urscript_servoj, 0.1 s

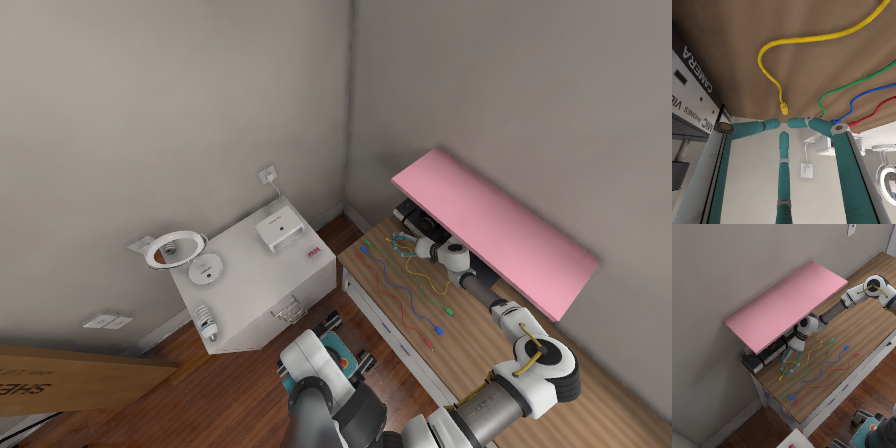R joints 109 14 -139 85 10 28 10, 603 189 813, -6 74 -67, -93 20 31, 14, tips 0 -13 199, 11 6 199, -11 7 200. Torso joints 254. Base. Camera 130 44 1758, 30 36 -88, 76 -65 0
servoj([1.9019, 0.2524, -2.4193, 1.4784, 0.1660, 0.4846, 0.1660])
rq_move(235)
set_thumb([0.000, -0.013, 0.199])
set_index([0.011, 0.006, 0.199])
set_middle([-0.011, 0.007, 0.200])
set_torso([0.254])
set_base([0.000, 0.000, 0.0000])

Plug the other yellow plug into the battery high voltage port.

servoj([1.8822, 0.2338, -2.4177, 1.4313, 0.1544, 0.5316, 0.1553])
set_thumb([0.000, -0.013, 0.200])
set_middle([-0.011, 0.007, 0.199])
